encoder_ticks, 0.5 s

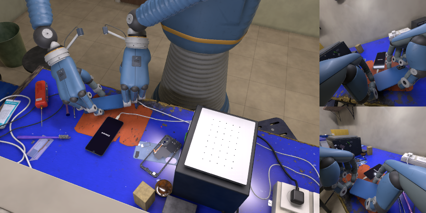R joints 99 54 44 92 -18 -20 -40, 654 -278 27, -22 45 -86, 90 44 0, 43, tips 28 26 198, 27 121 197, 11 69 105, -18 66 93. L joints 101 -15 53 91 65 73 -34, 606 -178 31, 10 -12 -99, -90 -44 -4, 0, tips 30 -59 176, 33 -89 179, 11 -72 101, -19 -69 90. Torso joints 260. Camera 1190 153 829, -59 -19 -79, -33 94 2
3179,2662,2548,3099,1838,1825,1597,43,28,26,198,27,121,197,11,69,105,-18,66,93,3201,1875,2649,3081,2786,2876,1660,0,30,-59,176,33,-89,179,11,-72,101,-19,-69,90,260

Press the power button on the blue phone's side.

3193,2664,2539,3109,1835,1830,1602,55,28,17,198,27,131,200,11,69,113,-18,65,101,3200,1878,2648,3087,2778,2872,1669,0,30,-66,173,34,-81,175,11,-72,101,-19,-69,90,260
